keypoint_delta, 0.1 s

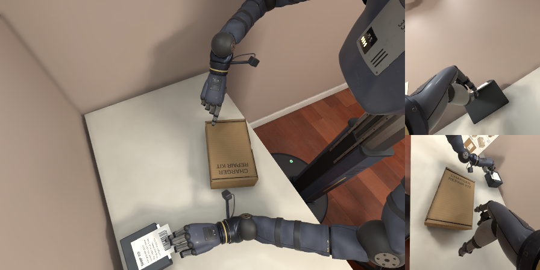R 52 634 492, 3 100 9, -27 9 -96, 72, tips 15 -12 123, 15 106 124, 7 44 75, -10 40 66, -21 39 60. L -93 696 73, -85 50 -19, 49 87 11, 0, tips 15 -38 124, 17 -53 126, 6 -44 74, -10 -40 65, -21 -39 59. Base. Camera 776, 0 85 52, 100 0 0

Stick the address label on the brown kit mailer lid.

R500500500501500504499500496t500500500i500500500m500500500r500500500l500500500 L500488500500500500500500500t501488495i503516493m500500498r500500497l501500497 B500500500
